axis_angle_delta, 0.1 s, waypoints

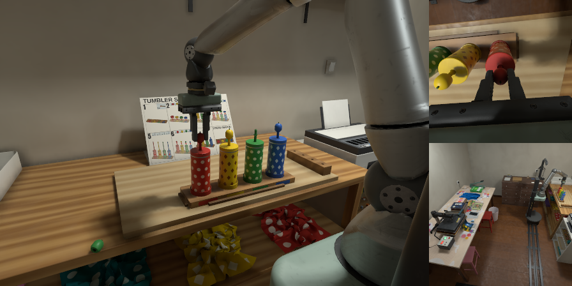R 456 210 216, -1 0 -100, 0 100 0, 22. Base. Camera -148 447 419, 86 -40 -33, -42 -91 1

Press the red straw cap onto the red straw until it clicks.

position: 0.0 0.0 -0.3; rotation: -0.19 -0.88 0.45 0.8; gripper: 0.0
base: 0.0 0.1 0.0
